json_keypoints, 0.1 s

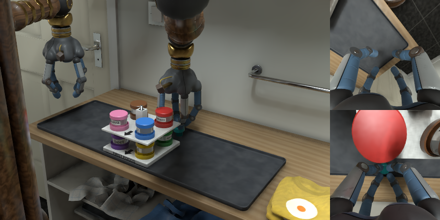R 649 -17 52, 0 0 -100, 74 67 0, 22, tips 0 -21 179, 20 -1 178, 0 21 179, -21 0 179. L 539 347 123, 0 0 -100, -100 9 0, 62, tips 0 41 179, 41 0 178, 0 -40 179, -40 0 178. Base. Camera -342 -539 571, 80 46 -39, 50 -86 1
{"right": {"points": [648.9, -16.6, 172.0, 633.0, -30.7, 52.0, 664.0, -2.8, 51.9], "thumb": [0.0, -20.7, 178.9], "index": [19.7, -1.1, 178.1], "middle": [0.1, 20.6, 179.1], "ring": [-21.0, 0.0, 178.5]}, "left": {"points": [538.3, 347.2, 243.3, 497.9, 350.8, 123.2, 579.3, 343.9, 123.5], "thumb": [0.0, 40.9, 178.7], "index": [40.7, 0.5, 178.5], "middle": [-0.1, -40.5, 178.6], "ring": [-40.2, 0.0, 178.3]}, "base": [0.0, 0.0, 0.000]}

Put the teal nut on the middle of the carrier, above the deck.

{"right": {"points": [659.3, -16.3, 170.0, 643.7, -30.6, 50.1, 674.7, -2.7, 50.0], "thumb": [0.0, -20.6, 179.2], "index": [20.8, 0.2, 179.1], "middle": [0.1, 19.8, 178.4], "ring": [-21.0, 0.0, 179.4]}, "left": {"points": [539.4, 347.2, 243.1, 498.8, 350.8, 123.0, 580.3, 343.8, 123.2], "thumb": [0.0, 41.0, 178.7], "index": [40.0, 0.5, 178.4], "middle": [-0.1, -40.6, 178.6], "ring": [-39.7, 0.0, 178.4]}}
